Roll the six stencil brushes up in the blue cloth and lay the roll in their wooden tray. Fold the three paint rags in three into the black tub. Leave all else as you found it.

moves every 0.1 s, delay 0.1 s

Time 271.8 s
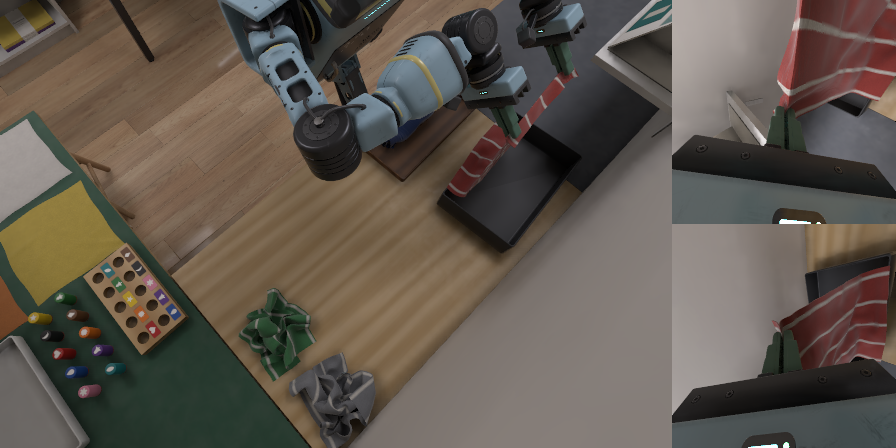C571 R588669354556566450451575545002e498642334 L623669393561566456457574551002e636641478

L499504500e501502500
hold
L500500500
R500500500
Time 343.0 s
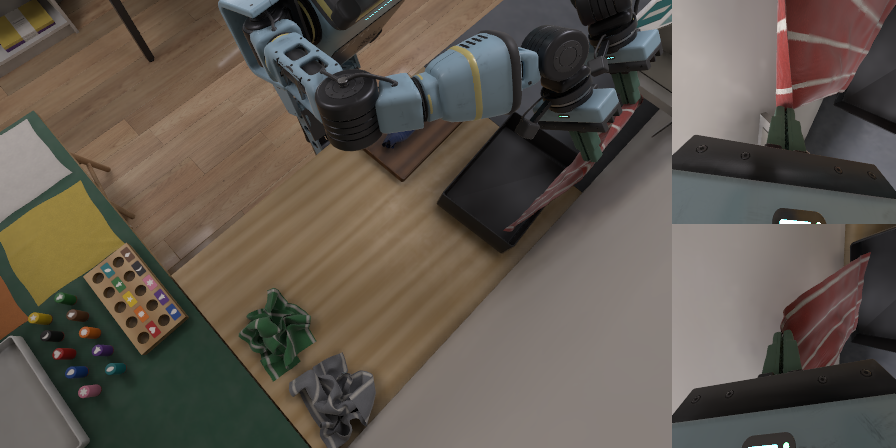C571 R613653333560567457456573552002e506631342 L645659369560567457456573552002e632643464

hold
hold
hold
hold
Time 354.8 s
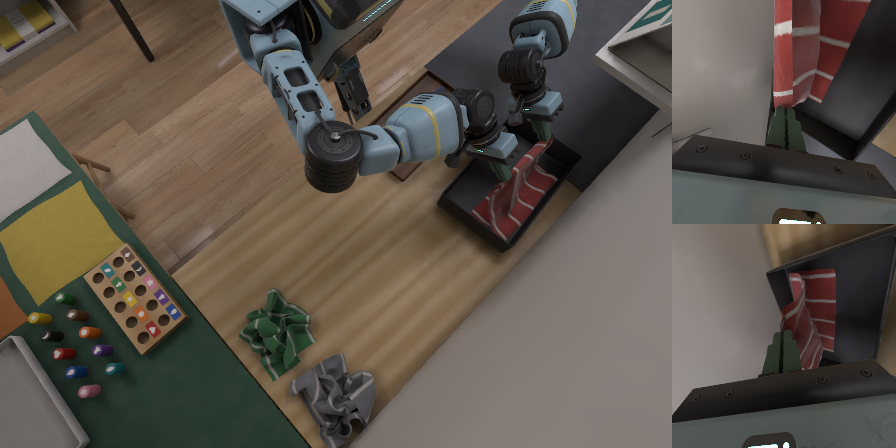C571 R597704347557574465451565558002e499651333 L632713380557574464451565558002e636666468

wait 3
R498501502500500501500 L499501501500500501500
R496503503501500502500 L498503502501500502500
R495505505501500502500 L497505503502499502500
R494507505502500503500 L497505503502499502500
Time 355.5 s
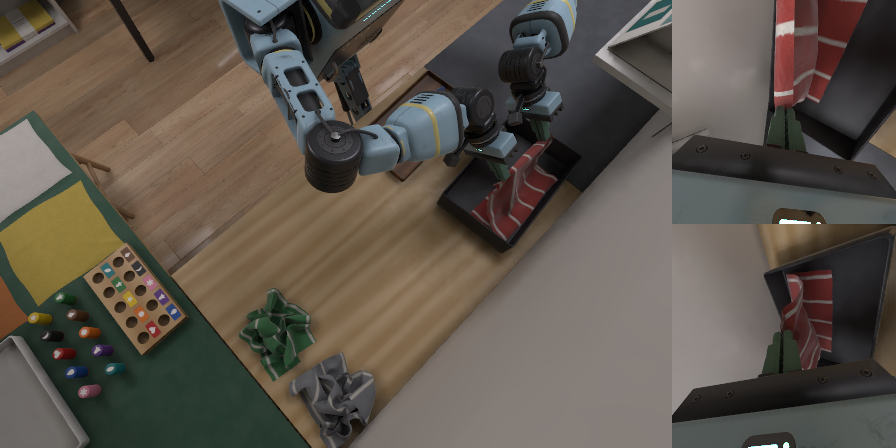C571 R596705348556575465450564558002e499651333 L632713381556575465450564558002e636666469

R494509505502499503500 L496506503502500503500
R495510505502499503500 L496507504502500504500
R496511504502499504500 L497508504502499504500
R497512502502499504500 L497508503502499504500
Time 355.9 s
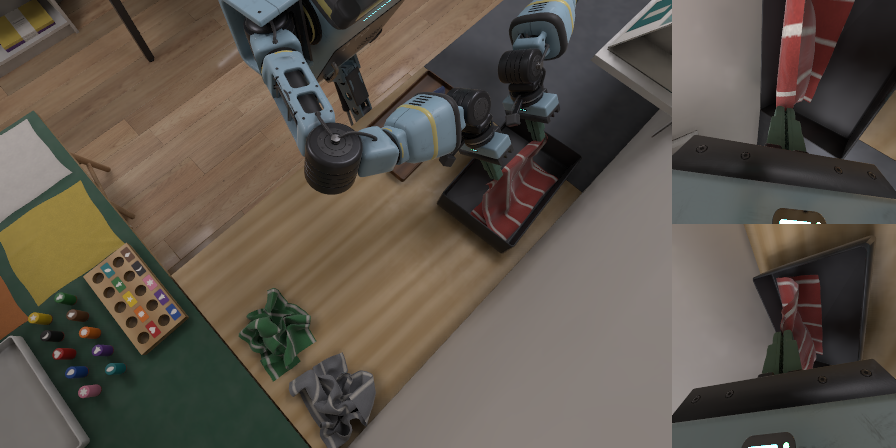C571 R594709351552579468446559560002e499652332 L630716382552579468447560560002e636667469

R498512501502500504500 L498508502502499503500
R499512501502500504500 L498507502501500503500
R499509501 L498505501501500503500
R499506501500500501500 L499503501
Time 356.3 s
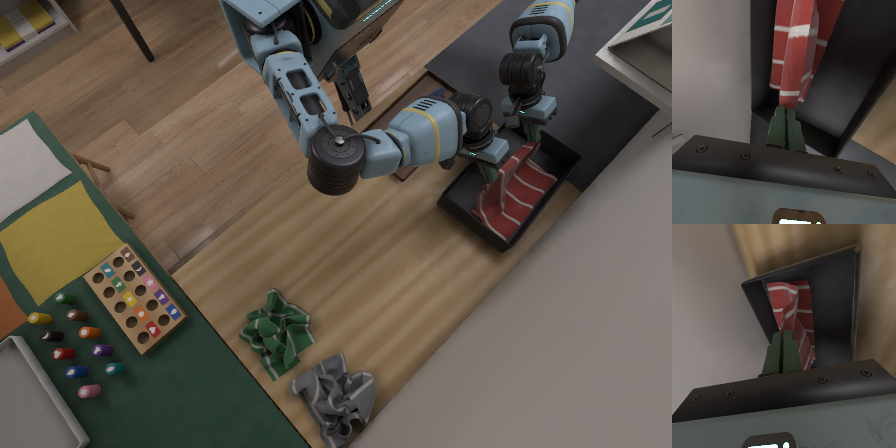C571 R593714351548583471443555561002e500654333 L629720383548582470443556561002e636669469

R499503500500500501500
L500501500
hold
hold
hold
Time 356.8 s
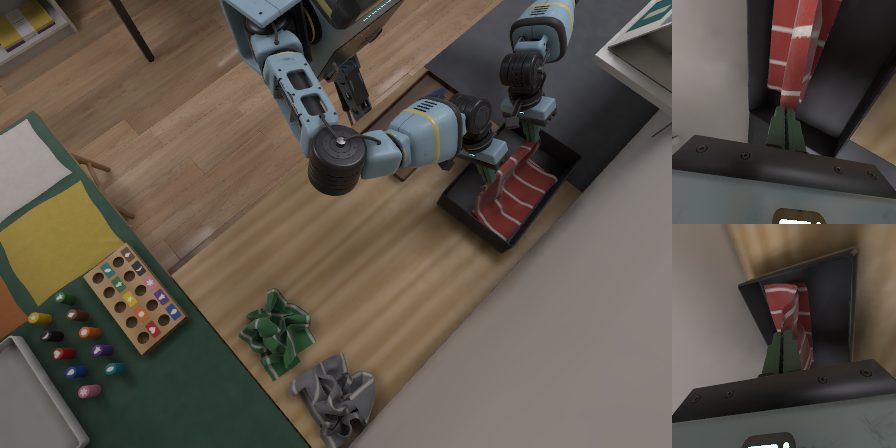C571 R593715351547583471442554561002e501655333 L629720383548583470443555561002e636670469

R502500498 L500501500
R505501496 L501502499501500500500
R507503495501500500500 L503504498
R508503494e502499501 L504505497
R508503493501500499500 L504505497
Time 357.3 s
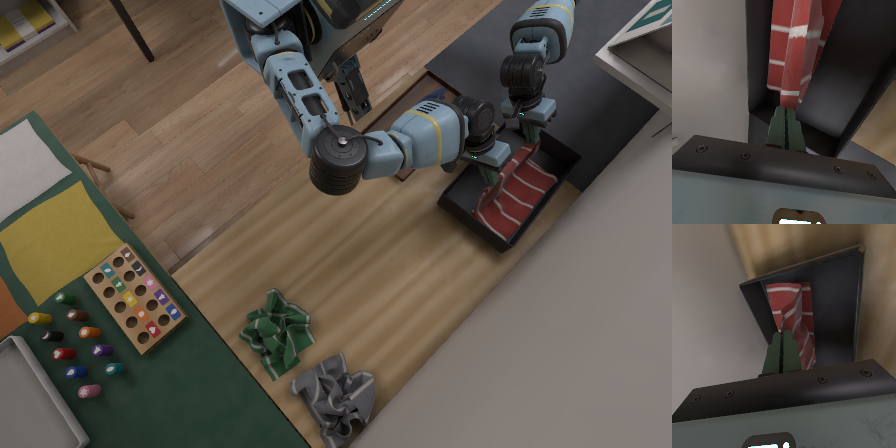C571 R595716350547583471442554562002e501656333 L630721383548583471443554561002e636670468

R508503493 L504505497501500499500
R508505493 L504506497
R508505493501499500500 L505506496501500500500
R507506494 L505506496
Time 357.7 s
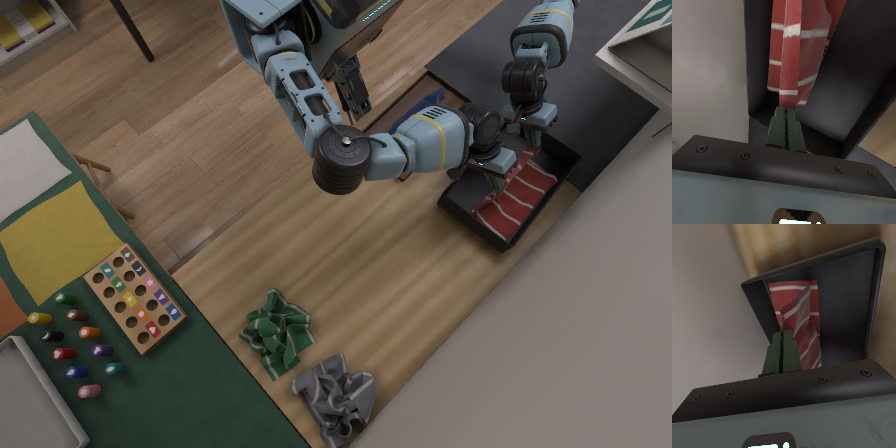C571 R598717347548583472443554562002e503656334 L631723382549583472443554562002e635671467

R507507494501500500500 L505505495501500500500
R506508494 L506505495501500500500
R506507494501500501500 L506506495501499501500
R507507494 L505506495501499501500
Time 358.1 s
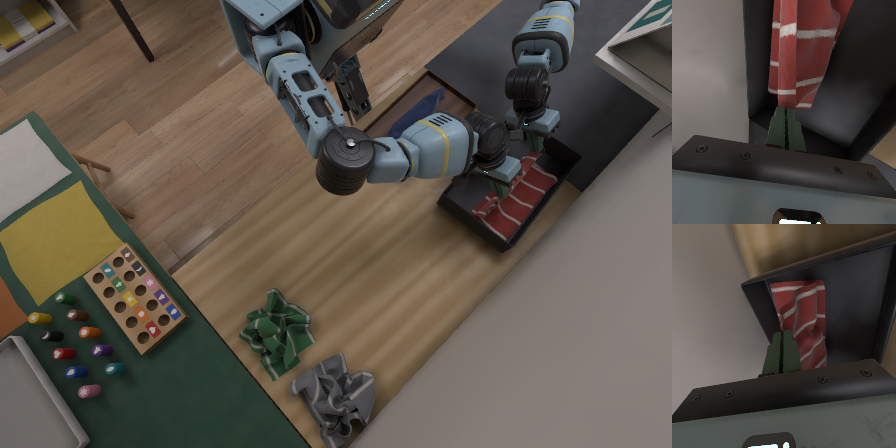C571 R601720344548584474442553563002e505659334 L634726379548583473443553563002e634672466

R507507495501500500500 L505505495501500500500
R506508495502500500500 L506506495501500500500
R506508495 L505506495501500501500e498499495
R506508494501500501500 L505506495501500501500
